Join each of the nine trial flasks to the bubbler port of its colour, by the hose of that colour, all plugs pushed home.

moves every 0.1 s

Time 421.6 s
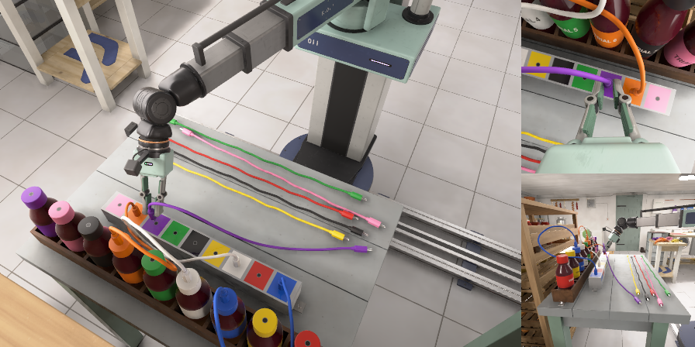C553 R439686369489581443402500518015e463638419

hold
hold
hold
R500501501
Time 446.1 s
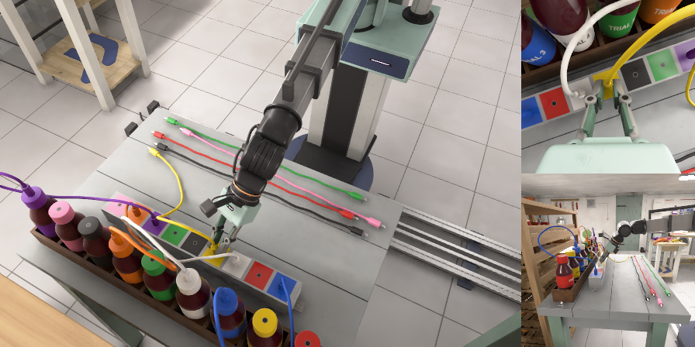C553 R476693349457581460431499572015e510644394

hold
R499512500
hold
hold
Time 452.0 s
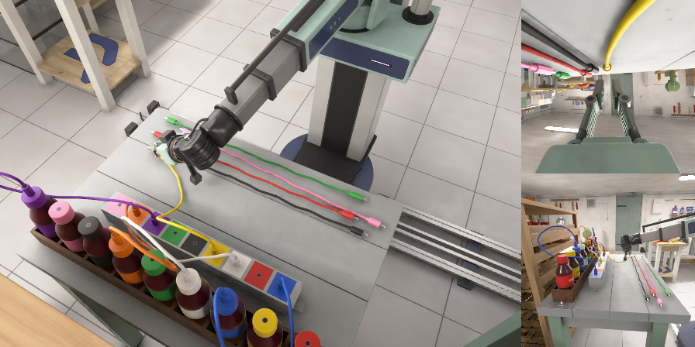C553 R430703426438558553435500424014e480663415

R507517494
R504518497
R501517499
hold
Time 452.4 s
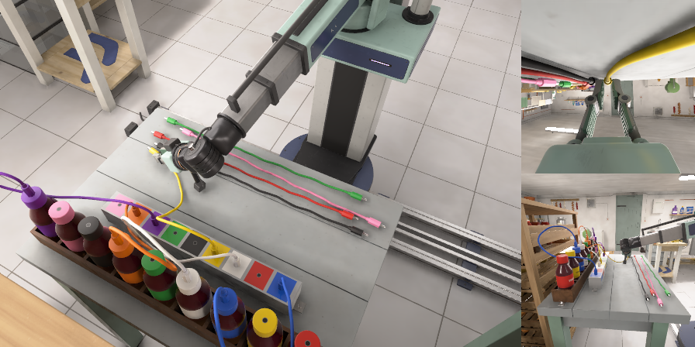C553 R431708425438558553435500424014e482668413

R500506500
R500502500
R500501500500501500492
hold
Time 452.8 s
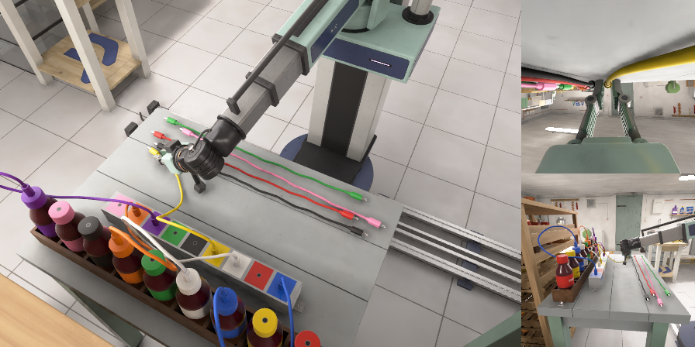C553 R431709425438558554434500424012e482669413

hold
hold
R499499499
R496497495500500500497
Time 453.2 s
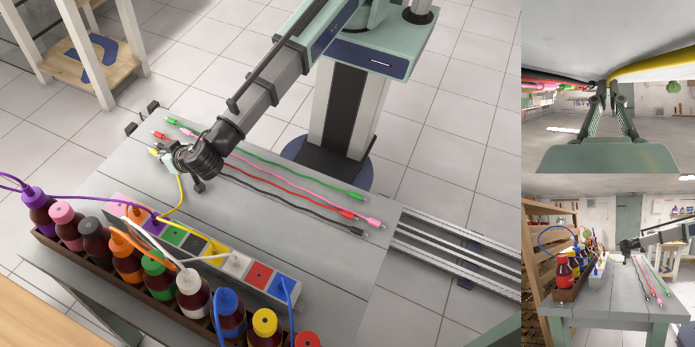C553 R431709425439558554434500425005e481669413

R492495491
R489497487
R488501486500500500522
R492503489
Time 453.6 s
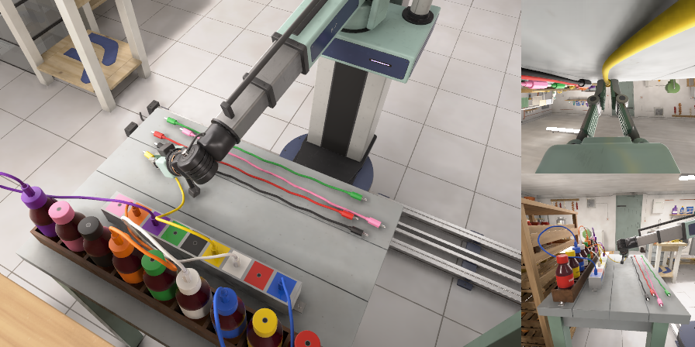C553 R428709421439558554434500425015e478669409

R495502494
hold
R500499500
R500493501
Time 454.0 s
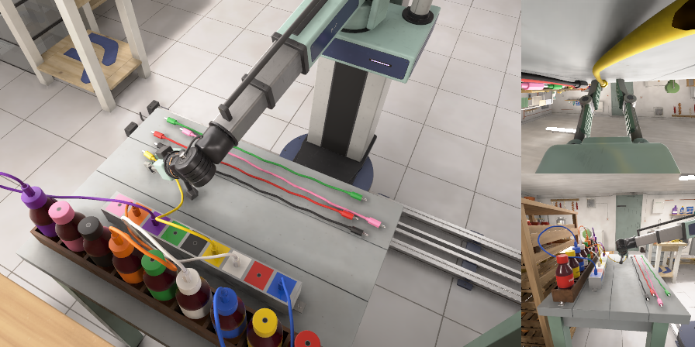C553 R427709420439558554434500425026e477669408

R500486502500499500500
R497482507500498500500
R493483513500497500500
R491487518
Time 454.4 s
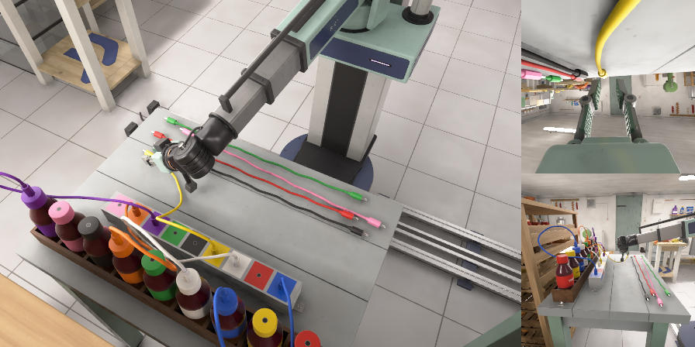C553 R426703423438558553436500423026e477665410

R491491519
R494495513
hold
hold
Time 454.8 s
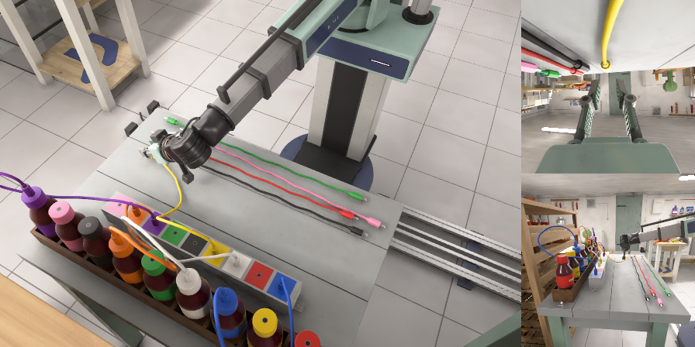C553 R424702427437558552436500423026e476663415

hold
hold
R499505502500499500500
R499509503500497501500
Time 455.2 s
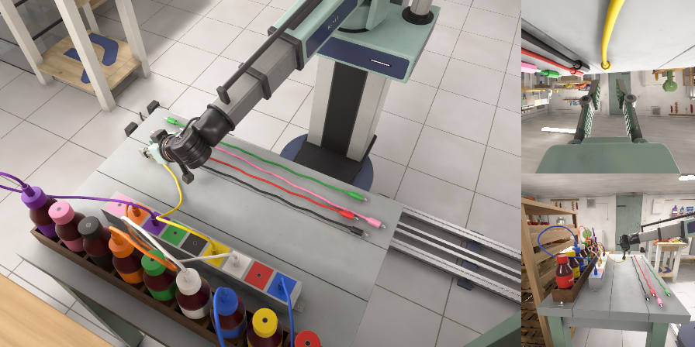C553 R424702427437558552437500423026e476663415

R499514504499496501500
R499515503499496501500
R499516502
R499515500
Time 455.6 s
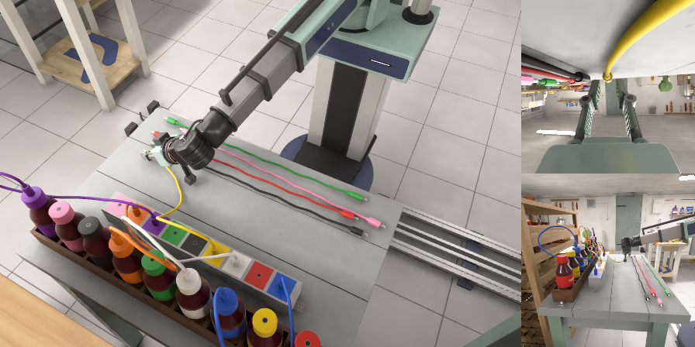C553 R423707428434557549440499420026e477667418

R500511500
hold
hold
R500500500500500500474
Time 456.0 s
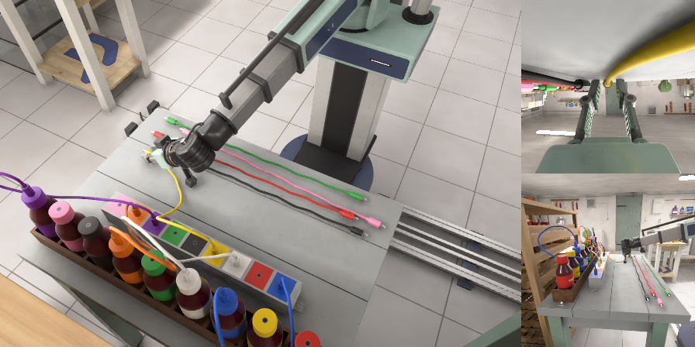C553 R423709428434557549440499420026e477669418

hold
hold
hold
hold
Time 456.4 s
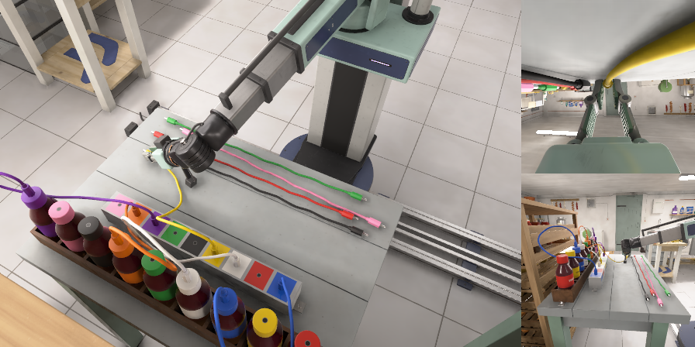C553 R423709428434557549440499420015e477669418

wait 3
R500492500
R501482499
R504466496498501499500
R509455492495502498500
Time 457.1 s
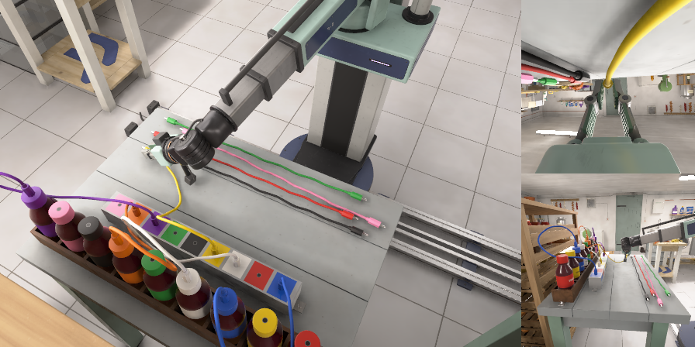C553 R424705428435558549440499420015e477665418

R519450481491505496500
R530452470487507495500
R539460460484510493500
R544466454481511492500
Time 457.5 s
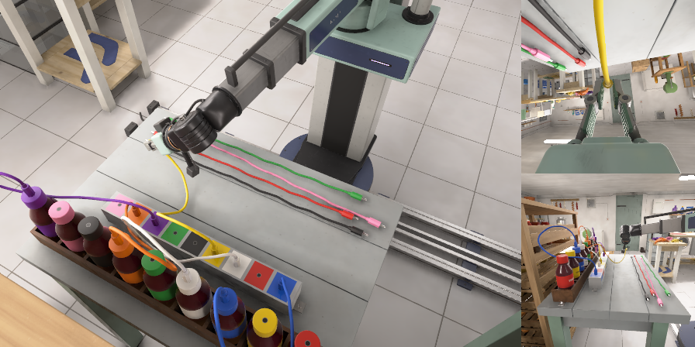C553 R432689419441567545434492425015e481647413

R547471452479512491500
R548472450477513491500
R548473450477513491500
R548473450477513491500
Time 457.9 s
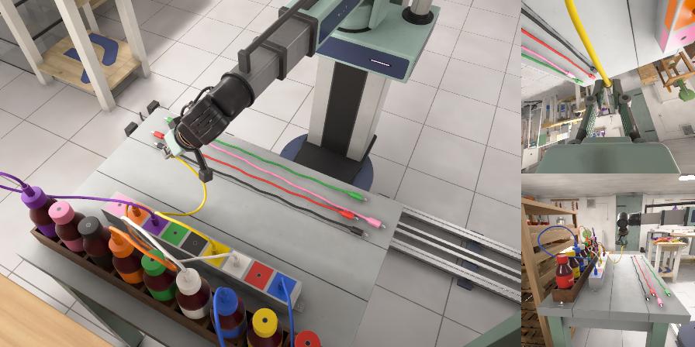C553 R447679403454582534423482438015e488632405

R548473450477513490500
R548473450477513490500
R548472449477513490500
R548472449477513491500
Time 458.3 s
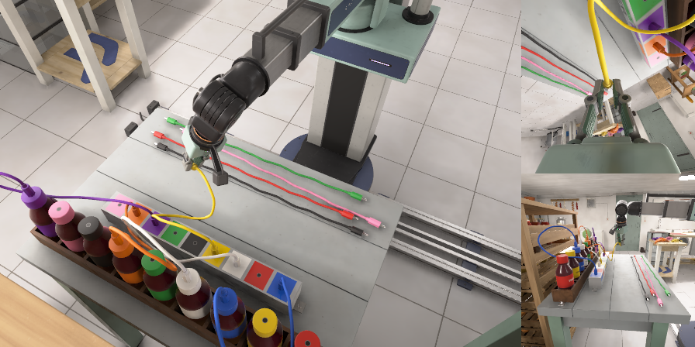C553 R463670387467593517413477456015e495619399

R548472449477513491500
R548472449477513491500
R548472449476513490500
R548472448476513490500
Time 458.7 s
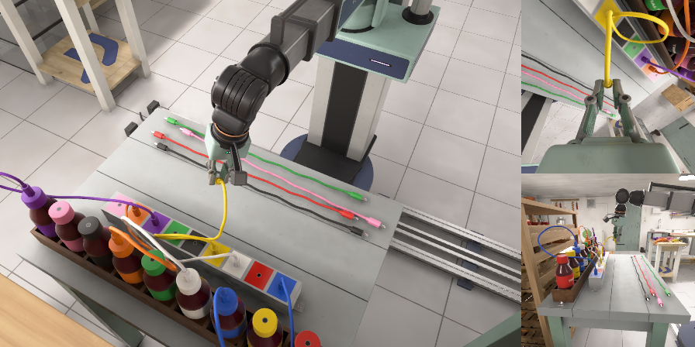C553 R479661370477597497406477475015e503609394

R546473447476513490500
R543475444477513491500
R538478439477513491500
R533482435477513491500
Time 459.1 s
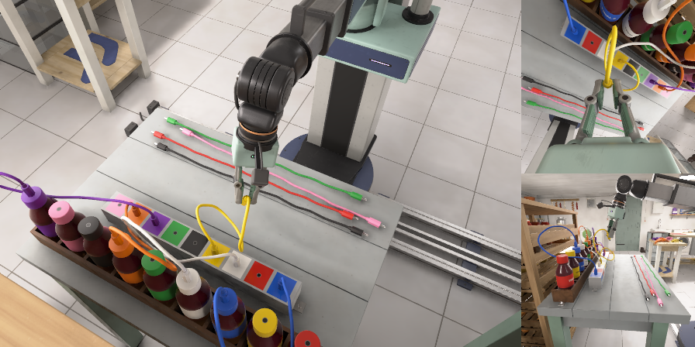C553 R493652352485595474402483494015e512602389

R525488431477512491500
R518493428477512491500
R511498426480511492500
R508502426483509493500
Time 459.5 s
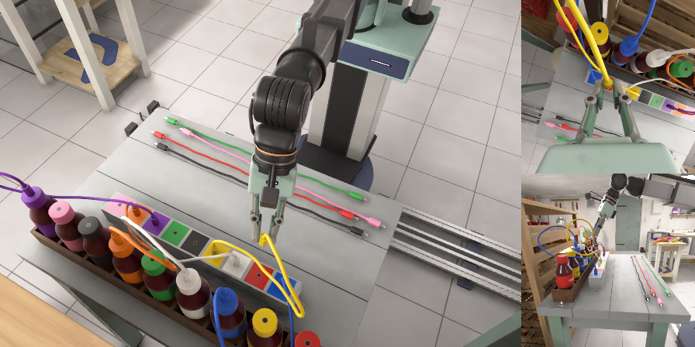C553 R501649329489588453401493511015e516603379

R504509432487506495500
R500515441491504497500
R497519455
R497518468
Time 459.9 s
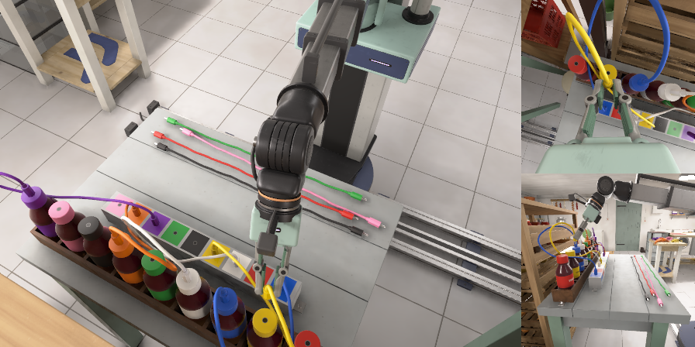C553 R501652309490582444402500518015e515609364

R498513483
R499507493
hold
hold
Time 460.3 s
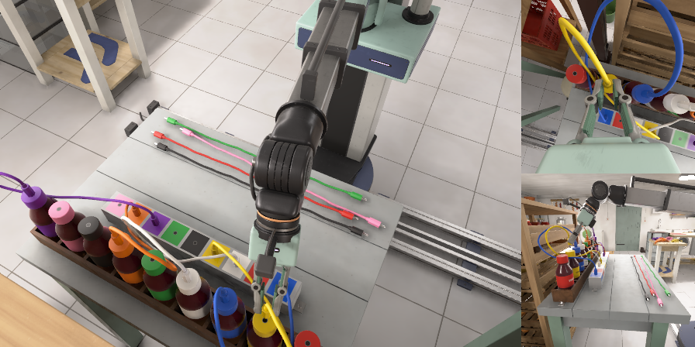C553 R501656304489582443402500518015e515612360

R499501500
R498504499500500499500
R497508498
R497514498
R499519499
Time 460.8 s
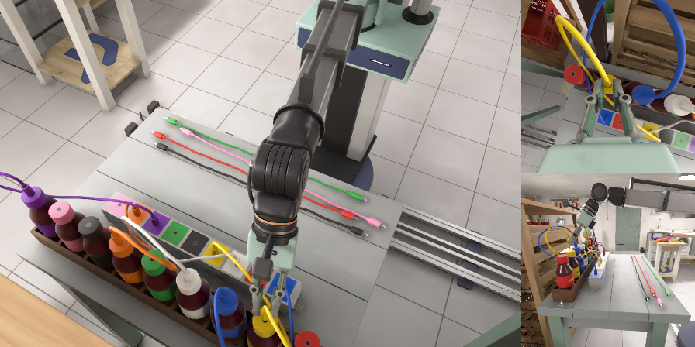C553 R500658304490582443402500518015e514613360

R500522500
R500522500
R500522500
R500519499
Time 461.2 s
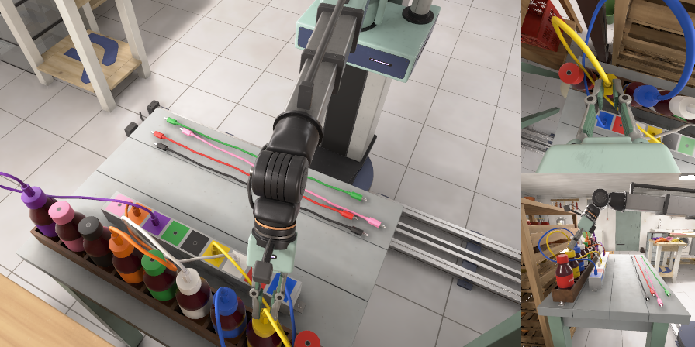C553 R500662304490580441402500518015e514618361

R500516498
hold
hold
R499513499
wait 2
R500509499
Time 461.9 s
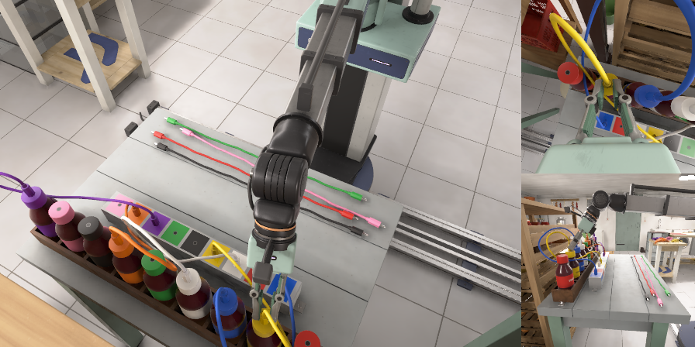C553 R500663304490580441402501518015e514619361

R500505499
R500502499
R500499500
hold
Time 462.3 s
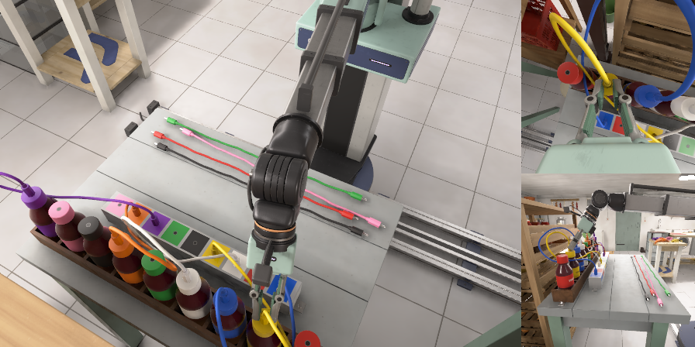C553 R500663304490581443402501518015e514618360

R500498500
hold
hold
R500499500500500500512
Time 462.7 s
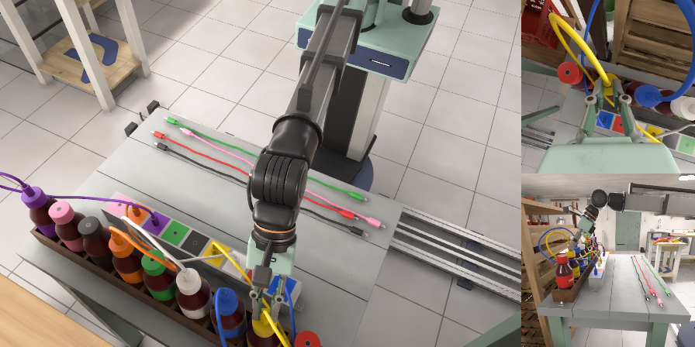C553 R500662304490582443402501518015e514618360

hold
hold
hold
R501498504
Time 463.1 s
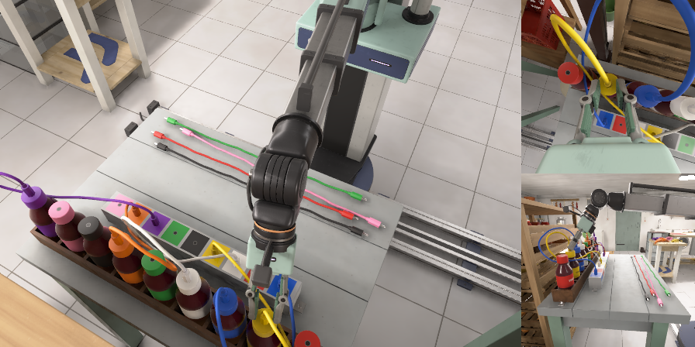C553 R500662304490582443402501518027e514617360

R502495511
R503489524501500500500
R505484539503499501500
R504481555506496503500
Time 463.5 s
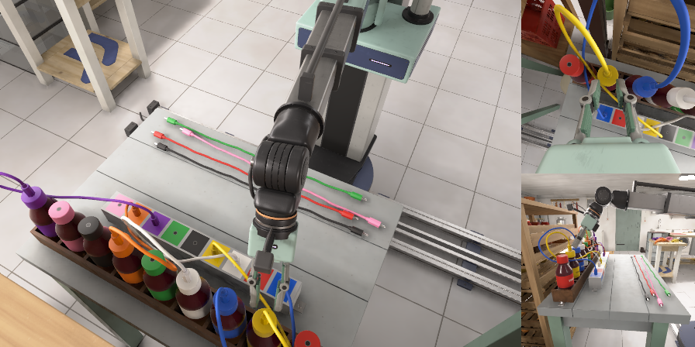C553 R501659310490582444402500518027e515615365

R501483570511493505500
R496487580516489508500
R491491585521486510500
R485495587525484512500
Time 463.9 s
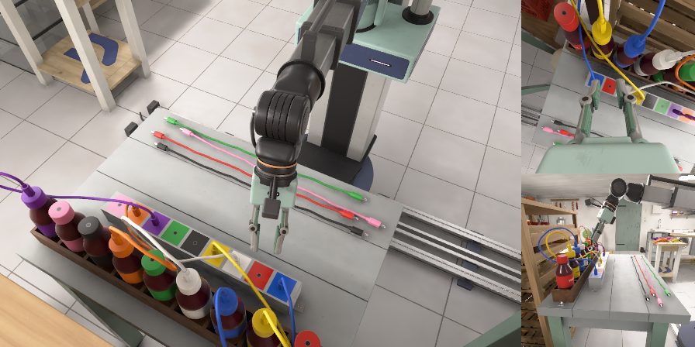C553 R501654334489589456401491507027e516607383

R480499587528483513500
R473505585529482514500
R466510582530482514500
R459516577530481514500
